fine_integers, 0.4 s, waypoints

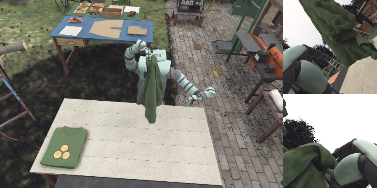R 642 1 704, 85 34 -40, 37 16 92, 3, tips 16 37 101, 18 53 106, 2 52 106. L 556 346 275, 35 -54 -77, -41 64 -64, 81, tips 13 10 103, 18 -89 104, 3 -90 105. Base. Camera 1564 105 1372, -68 -10 -73, -19 98 4
64240,86,70439,12304,18413,11956,303,1565,3715,10131,1768,5339,10625,197,5217,10611,55637,34627,27461,-7855,26662,-9674,8060,1269,1032,10331,1783,-8903,10426,347,-8953,10525,0,0,0

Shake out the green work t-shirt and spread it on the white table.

64235,94,70494,12299,18381,11998,0,1887,6712,8125,1643,2317,9059,395,3598,9792,55632,34615,27471,-7855,26664,-9670,8060,1269,1032,10331,1784,-8903,10426,347,-8953,10525,-3,1,0
